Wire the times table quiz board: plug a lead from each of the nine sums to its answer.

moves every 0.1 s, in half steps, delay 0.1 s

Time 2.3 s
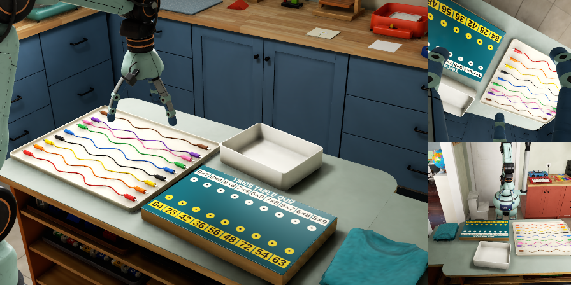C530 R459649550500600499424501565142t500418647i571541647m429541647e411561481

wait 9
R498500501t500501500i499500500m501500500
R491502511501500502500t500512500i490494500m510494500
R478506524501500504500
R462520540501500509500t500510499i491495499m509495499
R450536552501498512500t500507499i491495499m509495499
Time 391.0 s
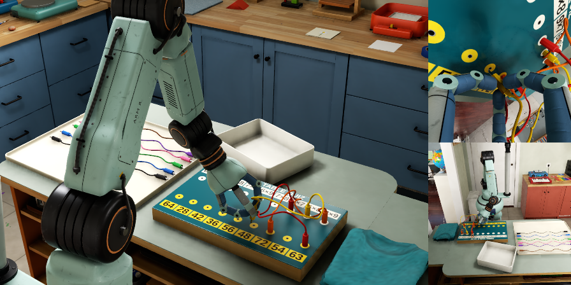C530 R519703521556581482579442481012t500487633i513507633m487506633e470574495

Rm501501499
Ri498500499
Ri498500499
Rm502501499
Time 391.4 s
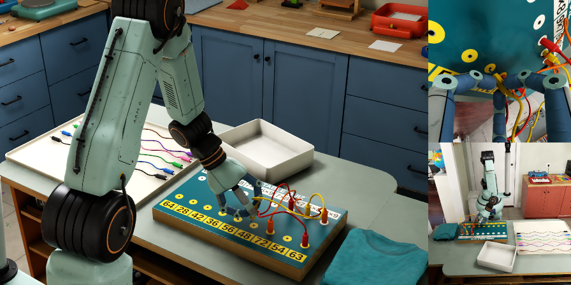C530 R519703521556581482579442481013t500486633i513507633m487507633e470574495

Ri498500499
hold
Ri497500499
Ri497499499m502499500
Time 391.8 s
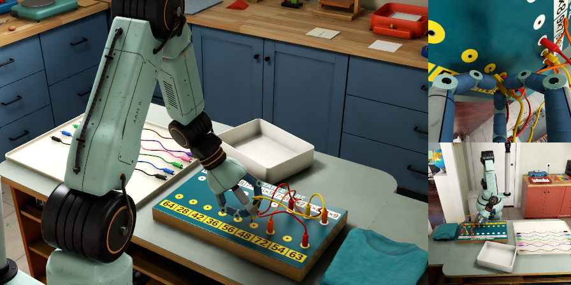C530 R519703521556581482579442481013t500486633i513508633m487508633e470574495

R502500499499500498500
R504502498496498493500m502499499
R503506496494498485500
R503506496492498482500m503500499
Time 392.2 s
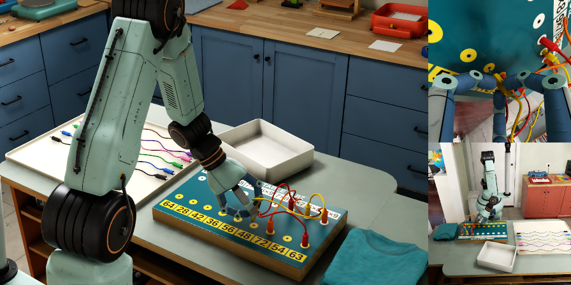C530 R520703521558580481578440482013t500486633i512507633m487507633e470574496

R502504499494498485500m503500499
hold
R500500500498500496500m503500498
R500500500499500498500i497499498
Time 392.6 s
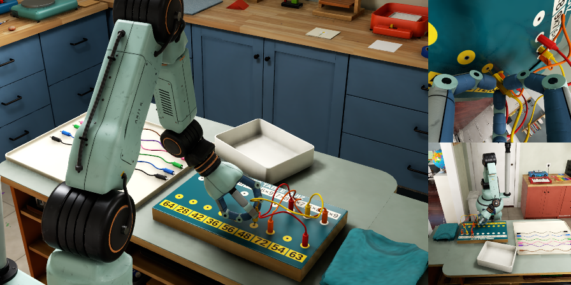C530 R520704521565573479571431486012t500486633i512507633m487507633e470577500

hold
hold
hold
hold
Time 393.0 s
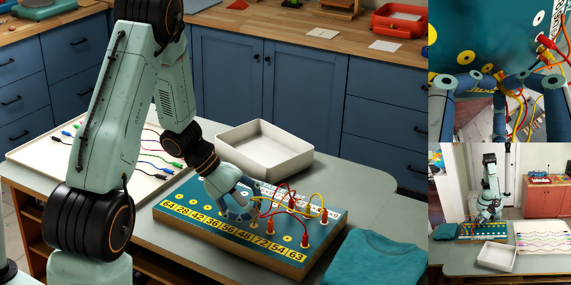C530 R520704521566572479571431486012t500486633i512507632m487507633e470578501

Ri497500499m503500499
hold
R500502500
R500502500501500497500
R500504500m504500498
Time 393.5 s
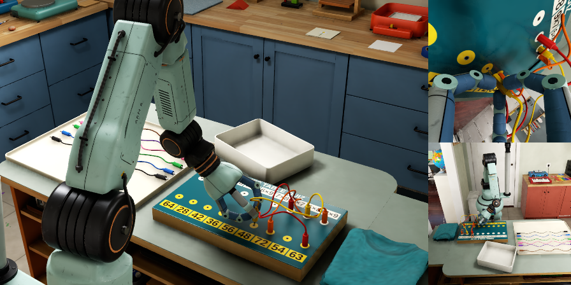C530 R520704521566572479571431486012t500486633i512507633m487507633e470578501

R500504500
R500504500
R500504500
R500506500i497500498
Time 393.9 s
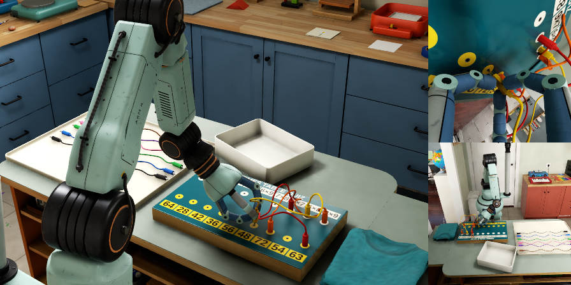C530 R520705521567571479570430486012t500486633i512507633m488507632e470579502

R500500500
hold
R500498500
hold
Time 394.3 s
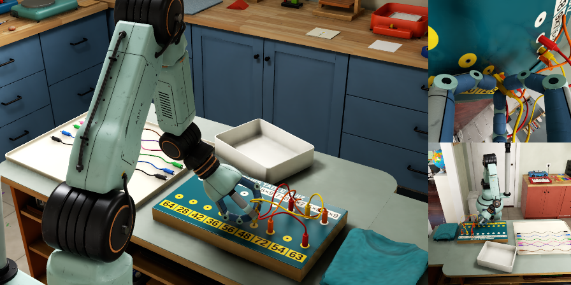C530 R520705521567571479570430486012t500486633i513507632m488507632e470579502

hold
Ri496499499
hold
R500502500
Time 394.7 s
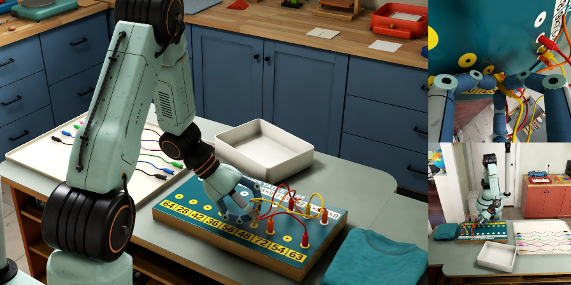C530 R520705521567571479570430486012t500486633i512507633m488507632e470579502

Ri496499498
R499504503
hold
R500504500
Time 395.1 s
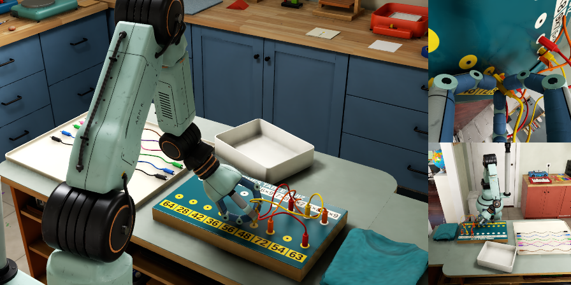C530 R520706521567571479570430486012t500486633i512507633m488507632e470579502

hold
hold
Rm504499499
hold
R500502500500498504500
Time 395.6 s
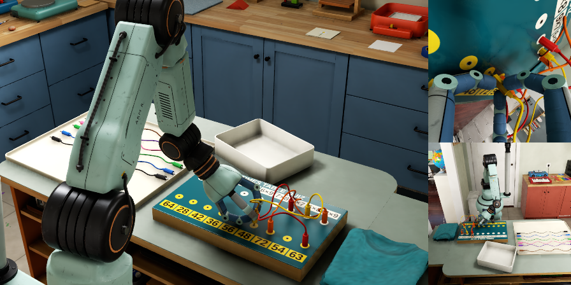C530 R520706521567571479570430486012t500486633i512507633m488507633e470579502

R497502499503496514500
R499502498505496525500
R499500498506496531500m504498498
R498500501509494536500
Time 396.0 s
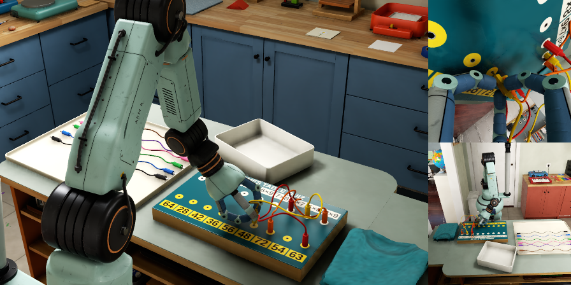C530 R520706521558580482579440486013t500486633i512508633m488508633e471577499

R498500501510492538500i496497498
R500500500511492540500
R502500499511494540500
R503498501510494538500i496497497
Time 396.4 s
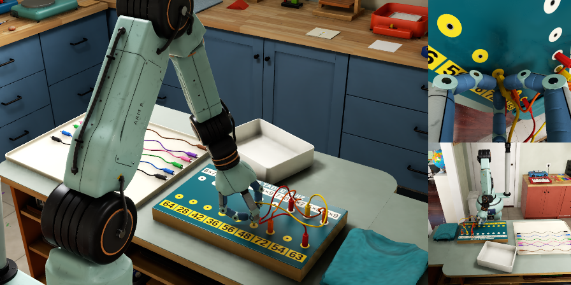C530 R519706521533594490593466487012t500486633i513507633m487507633e474572490

R504498503510492535500
R503500501509492534500
R500500500507494530500i495499497
R499500503505496522500m505500498
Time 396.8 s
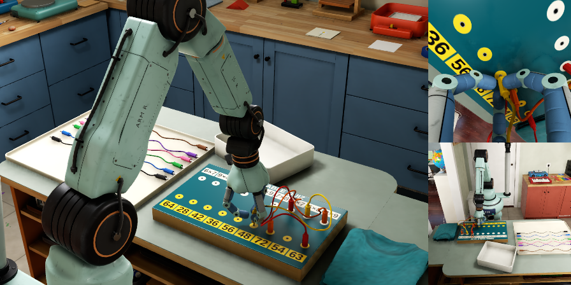C530 R519706521507600498599492491012t500486633i513505632m487507633e479571485

hold
Ri494500497
Ri494501498m505499497
R500502500
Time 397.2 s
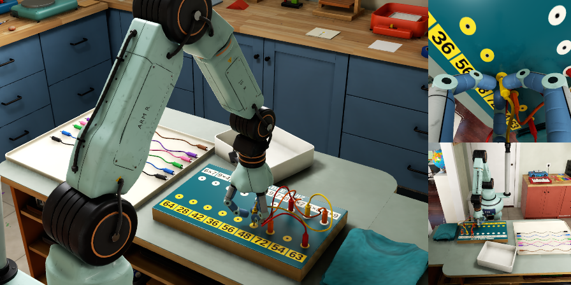C530 R518706521500600500600500492013t500486633i513505632m487508633e481572485

hold
R500504500
R500506500i494501498
R502506499m506498497
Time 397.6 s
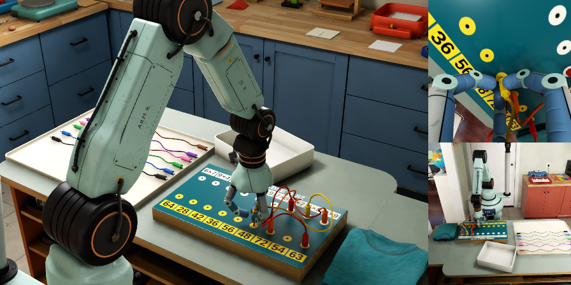C530 R519706521500600500600500492013t500486633i513506632m487508633e482572485

R504504500i493502498
R506504499
R506506499
Ri494502497m507498496
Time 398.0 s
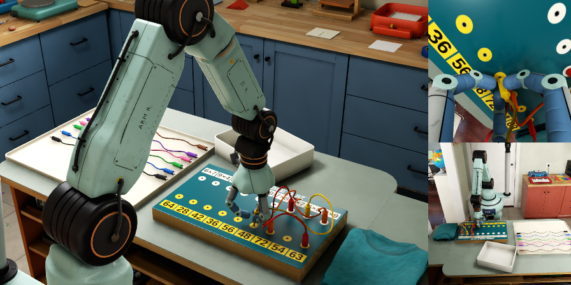C530 R519707521500600500600500492012t500486633i512507633m487507633e482573485

hold
hold
R497502499m507498497
R495504498
